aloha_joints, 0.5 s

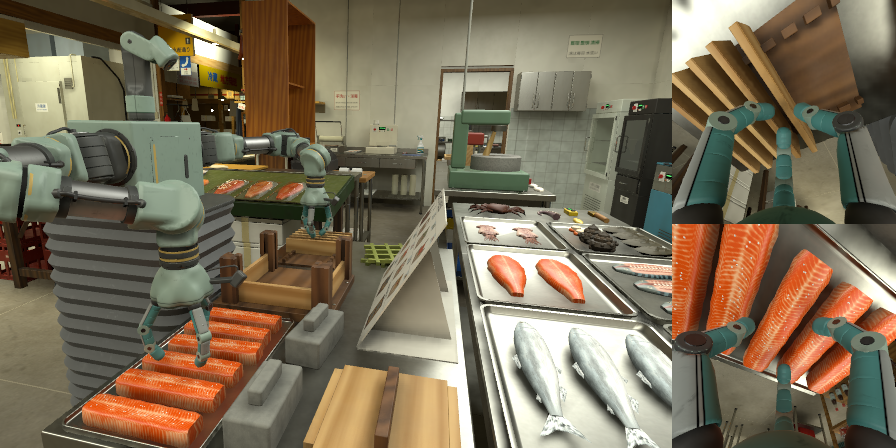R joints 103 74 -117 126 -122 91 -65, 360 -366 60, 0 0 -100, 0 -100 0, 70, tips 0 -44 147, 37 21 147, -37 21 147. L joints 95 69 -102 126 -123 100 -64, 377 331 85, 0 -1 -100, 0 -100 1, 26, tips 0 21 147, 18 -10 146, -18 -11 147. Torso joints 325. Base. Camera 743 -902 427, -23 94 -24, 97 24 1
[1.662, 1.203, -1.779, 2.196, -2.148, 1.738, -1.114, 0.18, 0.000, 0.021, 0.147, 0.018, -0.010, 0.146, -0.018, -0.011, 0.147, 1.799, 1.290, -2.036, 2.197, -2.134, 1.587, -1.136, 0.49, 0.000, -0.044, 0.147, 0.037, 0.021, 0.147, -0.037, 0.021, 0.147, 0.325, 0.000, 0.000, 0.000]

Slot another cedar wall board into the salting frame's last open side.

[1.624, 1.192, -1.795, 2.191, -2.184, 1.710, -1.092, 0.18, 0.000, 0.021, 0.147, 0.018, -0.010, 0.146, -0.018, -0.011, 0.147, 1.799, 1.289, -2.036, 2.196, -2.134, 1.587, -1.136, 0.49, 0.000, -0.044, 0.147, 0.037, 0.022, 0.147, -0.037, 0.022, 0.147, 0.325, 0.000, 0.000, 0.000]
